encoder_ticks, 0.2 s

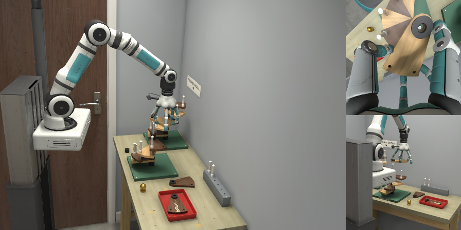R joints -19 23 104 0 54 3, 555 172 299, 0 1 -100, 96 27 0, 76, tips 0 -44 146, 90 -29 145, 30 39 146, -26 36 146, -89 -29 145. Torso joints 799. Base. Camera 409 -1472 1017, 10 92 -38, 99 -8 7
1834,2305,3226,2053,2658,2084,76,0,-44,146,90,-29,145,30,39,146,-26,36,146,-89,-29,145,799,0,0,2048

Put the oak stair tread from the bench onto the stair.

1833,2306,3227,2052,2654,2087,61,0,-25,140,90,-30,145,17,23,141,-13,25,142,-90,-29,145,799,0,0,2048
